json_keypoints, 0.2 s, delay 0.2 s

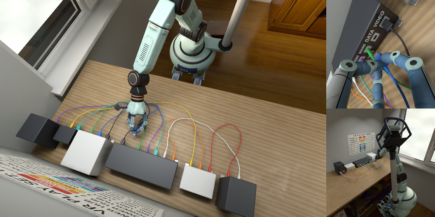R 617 -124 859, 76 9 -65, -65 -4 -76, 4, tips 0 -2 138, 14 2 144, -14 1 144. Base. Camera 796 126 1649, -38 -18 -91, -31 95 -6
{"arm": {"points": [526.7, -134.4, 937.1, 625.2, -123.4, 868.3, 609.5, -124.5, 850.0], "thumb": [0.0, -2.0, 138.4], "index": [13.9, 1.8, 144.0], "middle": [-14.1, 1.1, 144.0]}, "base": [0.0, 0.0, 0.000]}

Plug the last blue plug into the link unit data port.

{"arm": {"points": [556.9, -131.9, 908.5, 660.7, -128.4, 845.2, 635.5, -128.6, 815.9], "thumb": [0.0, 3.0, 136.4], "index": [-23.1, -8.2, 115.0], "middle": [22.9, -7.9, 115.0]}}
